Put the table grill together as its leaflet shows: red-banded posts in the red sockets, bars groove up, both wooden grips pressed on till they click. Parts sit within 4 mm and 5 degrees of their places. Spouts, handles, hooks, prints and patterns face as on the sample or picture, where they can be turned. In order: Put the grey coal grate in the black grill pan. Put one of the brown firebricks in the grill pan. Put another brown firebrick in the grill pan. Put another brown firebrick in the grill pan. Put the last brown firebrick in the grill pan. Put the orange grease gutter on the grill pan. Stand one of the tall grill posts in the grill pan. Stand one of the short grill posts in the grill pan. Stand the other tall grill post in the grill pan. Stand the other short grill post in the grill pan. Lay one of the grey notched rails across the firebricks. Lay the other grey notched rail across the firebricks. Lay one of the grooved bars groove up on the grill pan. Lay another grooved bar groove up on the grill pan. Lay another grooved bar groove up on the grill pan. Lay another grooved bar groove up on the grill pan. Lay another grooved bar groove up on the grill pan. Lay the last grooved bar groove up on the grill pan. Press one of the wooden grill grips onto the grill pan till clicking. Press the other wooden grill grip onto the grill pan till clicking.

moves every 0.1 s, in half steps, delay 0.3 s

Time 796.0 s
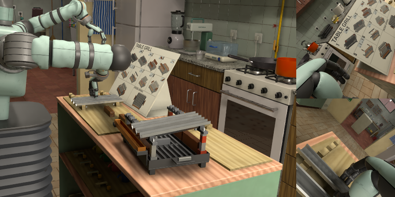C516 R442611631499600501454499589025t512521604i518558605m503558605e476552543 L434561701500600499400500498040t513487604i518435605m503434605e344545695

Rt501511498i499492498m500496499
Rt500499500i500497500m500497500
Ri500501501
Rt500503500i500499500m500499500
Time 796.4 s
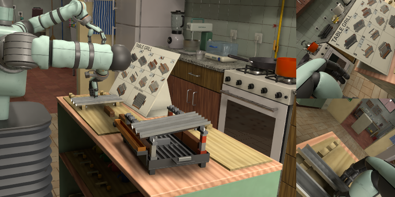C516 R442611631499600501454499589019t513523604i518555605m503555605e476552543 L434561701500600499400500498040t513487604i518435605m503434605e344545695

Rt501510498i500495498m500499499
Rt501513496i500493497m500497498
Rt501512497
Rt501512497i500492498m500495498
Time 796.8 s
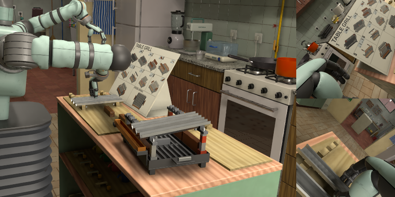C516 R442611631499600501454499589019t513523604i518554605m503554605e476552543 L434561701500600499400500498040t513487604i518435605m503434605e344545695

Rt501511497
R499494496m500495499
R499480496
R501464494
R504450489
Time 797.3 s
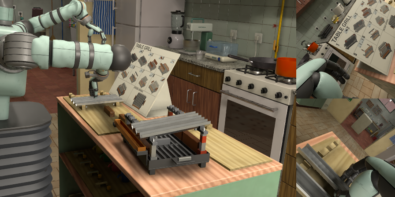C516 R442611631499600501454499589016t513525604i518553605m503554605e476552543 L434561701500600499400500498040t513487604i518435605m503434605e344545695

R511442478
R524448453500500497500
R538460429500502497500e518468429
R548470413502502499500e517476409
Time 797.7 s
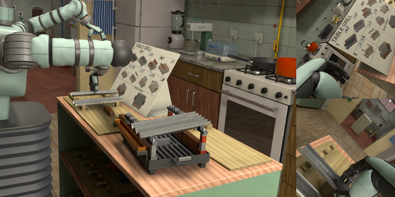C516 R443603630499600501454499589016t513525604i518553605m503554605e476548541 L434561701500600499400500498040t513487604i518435605m503434605e344545695

R553478406502502499500
R553482403500502497500
R556482404
R555482405499502498500
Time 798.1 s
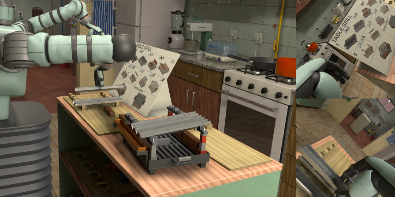C516 R452595615501600502456499590016t513525604i518553605m503554605e480541526 L434561701500600499400500498040t513487604i518435605m503434605e343545695

R552482405499502498500
R553482403499502498500
R556482404500502497500
R553482403500502497500
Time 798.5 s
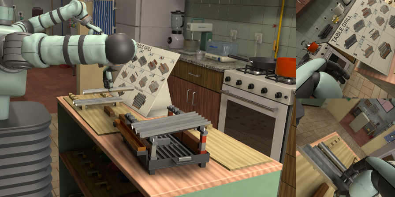C516 R464591594503600503457499590016t513525604i518553605m503554605e480538503 L434561701500600499400500498040t513487604i518435605m503434605e343545695

R553482403500502497500
R555482405499502498500
R555482405499502498500
R555482405500504497500
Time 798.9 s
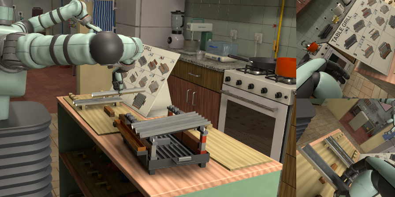C516 R476588574505600503458499591016t513525604i518553605m503554605e473536483 L434561701500600499400500498040t513487604i518435605m503434605e343545695

R553482403
R555482402499502498500
R555480405500502497500
R555482405499502496500
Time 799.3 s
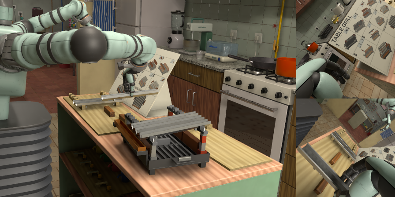C516 R488584553507600504460499592016t513525604i518553605m503554605e463532469 L434561700500600499400500498040t513487604i518435605m503434605e344545695

R555482405
R555482405499504498500
R553484406500504497500
R546500417
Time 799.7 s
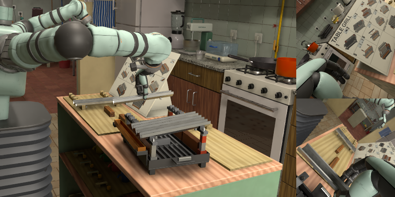C516 R500581532508600504462500592016t513525604i518553605m503554605e456529462 L434561700500600499400500498040t513487604i518435605m503434605e344545695

R536518436499502498500
R521528462
R507530484499500498500
R500516497
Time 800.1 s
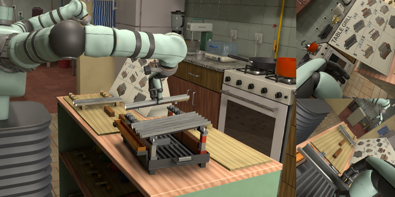C516 R511580514510599505463499593016t513525604i518553605m503554605e453529459 L434561700500600499400500498040t513487604i518435605m503434605e344545695

R497502500
hold
hold
hold
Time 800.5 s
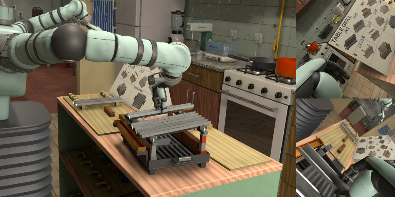C516 R513585511510599504463500593016t513525604i518553605m503554605e454531460 L434561700500600499400500498040t513487604i518435605m503434605e344545695

hold
R497498503
hold
R496496501
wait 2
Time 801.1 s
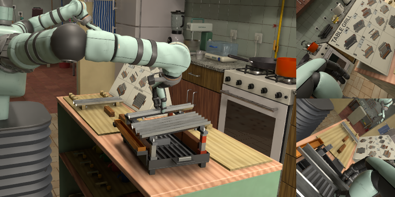C516 R513585511510599504464500593016t513525604i518553605m503554605e454531460 L434561700500600499400500498040t513487604i518435605m503434605e344545695

hold
R497502497503500500500t500509498i499495499m501497499
R499506496506500498500t500507498i499496499
R499510496t499506499m501498499e501498502
R497512497t499505499i499497499m500498499
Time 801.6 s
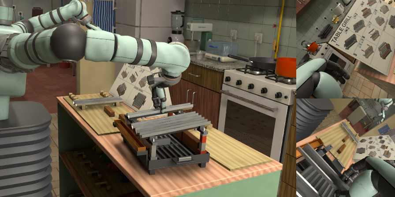C516 R513585511510599504464500593016t513525604i518553605m503554605e454530459 L434561700500600499400500498040t513487604i518435605m503434605e344545695

R497510500i500497499
R498508501t500504499i500498499m500498499
R498504501t500501500i500499500m500499500
Rt501500500i500501500m500501500
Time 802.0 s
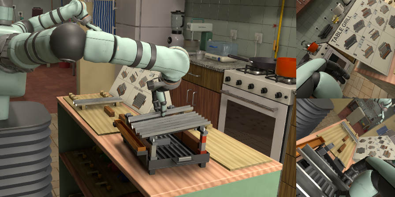C516 R513587510511599507464498593017t512524604i517553605m504554605e454530459 L434561700500600499400500498040t513487604i518435605m503434605e344545695

Rt500499500i500501500
Rt500498500i500502500m500502500
Rt500497500i500502500m500503500
R497496500501498502500i500502500
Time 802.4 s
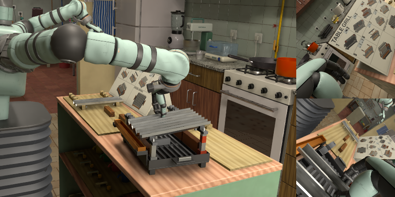C516 R513589511511599507464498593019t512523605i517554605m504554605e454531459 L434561700500600499400500498040t513487604i518435605m503434605e344545695

Rt500499500i500502500
R499494498500500500500
R499480498
R495464504
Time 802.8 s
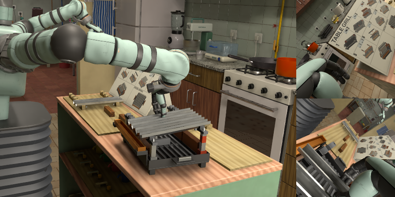C516 R513589511510599507463497593023t512521604i517556605m504557605e454531460 L434561700500600499400500498040t513487604i518435605m503434605e344545695

R483454521
R470452542
R457472568498498501500
R448498585498498504500
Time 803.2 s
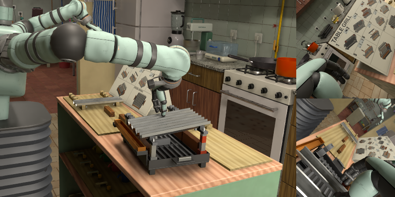C516 R513585511510599507463497593024t512521605i517558605m504558606e454530459 L434561700500600499400500498040t513487604i518435605m503434605e344545695

R446510592500498503500
R445514591500496503500
R445514591
R443514592500498503500
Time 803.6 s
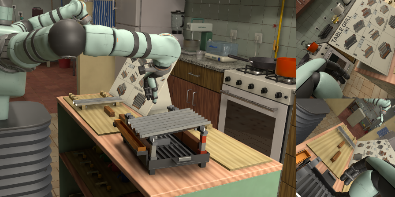C516 R504580525509599506462498593024t512521605i517558605m504558606e453528460 L434561700500600499400500498040t513487604i518435605m503434605e344545695

R443514592500498503500e536510535
R445514591500498503500
R445514591500498503500
R445514591500498503500
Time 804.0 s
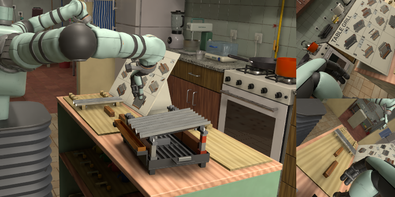C516 R493584545508600504461499592024t512521605i517558605m504558606e459531464 L434561700500600499400500498040t513487604i518435605m503434605e344545695

R445512591500496503500
R445512591
R443514589500498503500
R443514589500498503500e535510592
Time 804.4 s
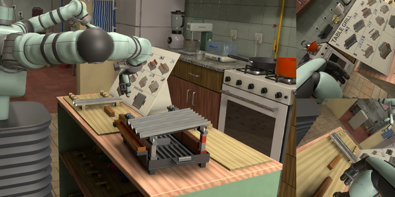C516 R481587565505600503459499591024t512521605i517558605m504558606e468534475 L434561701500600499400500498040t513487604i518435605m503434605e344545695

R445514591500498503500
R445514591500498503500
R445514591500498503500
R446512589
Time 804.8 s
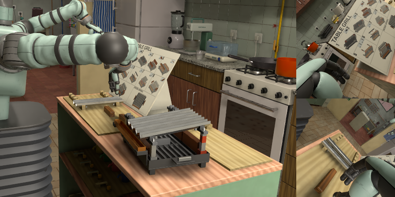C516 R469591585503600502457500590024t512521605i517558605m504558606e477537492 L434561701500600499400500498040t513487604i518435605m503434605e344545695

R446514589500498500500
R446516587498498501500
R455528572500498503500
R469540553
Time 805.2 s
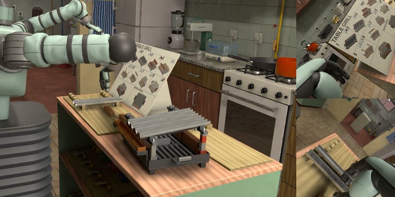C516 R457594606501600501456500590024t512521605i517558605m504558606e481539514 L434561701500600499400500498040t513487604i518435605m503434605e344545695

R483540527
R495532507
R500516497
hold
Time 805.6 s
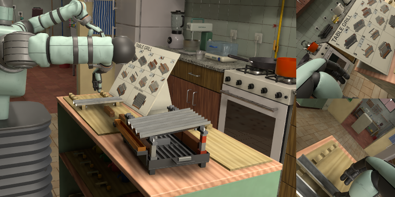C516 R447601622500600499454500589024t512521605i517558605m504558606e479544533 L434561701500600499400500498040t513487604i518435605m503434605e344545695

hold
R499498498
hold
hold
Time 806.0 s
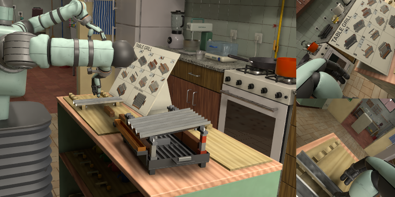C516 R447605623500600500455500589024t512521605i517558605m504558606e478547534 L434561701500600499400500498040t513487604i518435605m503434605e344545695

hold
R501496494
hold
hold
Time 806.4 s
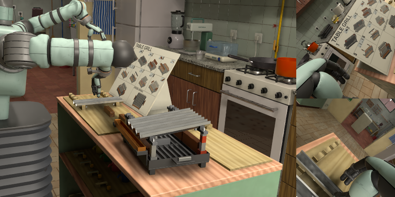C516 R447605624500600500455500589024t512521605i517558605m504558606e478547534 L434561701500600499400500498040t513487604i518435605m503434605e343545695

hold
R497510497t500499500i500501500m500501500
R496522498499498498500
R497524497
R497520497500500500500t501504500i500497500m500497500
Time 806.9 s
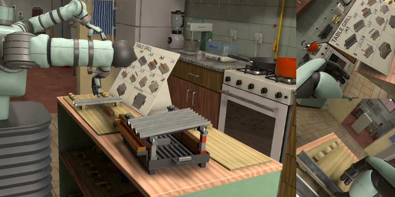C516 R447605623500600500455500589024t512521605i517558605m504558606e478547534 L434561701500600499400500498040t513487604i518435605m503434605e344545695

R499510496i500498500m500498500
Rt501508498i500495499m500497499
Rt501511497i500494498m500497498
Rt501508498i500496499m500498499
